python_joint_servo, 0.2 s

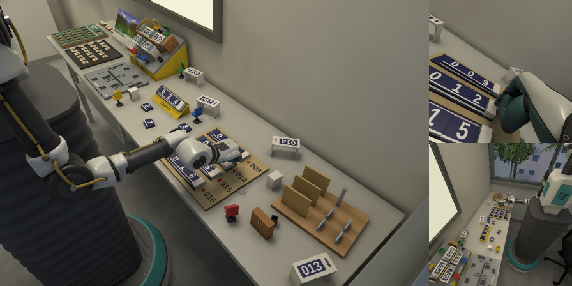R joints -2 13 86 19 -28 -2, 491 -305 53, 33 8 -94, 94 -4 33, 0, tips 21 44 81, 17 47 124, 6 44 74, -10 40 66, -22 39 60. Torso joints 458. Base. Camera 27 -802 754, 46 57 -68, 77 -64 -1
arm.servo_j([-0.029, 0.227, 1.502, 0.333, -0.494, -0.027])
arm.gripper.move(0.000)
arm.move_thumb(0.021, 0.044, 0.081)
arm.move_index(0.017, 0.047, 0.124)
arm.move_middle(0.006, 0.044, 0.074)
arm.move_ring(-0.010, 0.040, 0.066)
arm.move_little(-0.022, 0.039, 0.060)
torso.move(0.458)
base.move(0.000, 0.000, 0.000)

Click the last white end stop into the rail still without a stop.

arm.servo_j([-0.024, 0.222, 1.479, 0.342, -0.477, -0.042])
arm.move_index(0.017, 0.047, 0.125)
arm.move_middle(0.006, 0.043, 0.074)
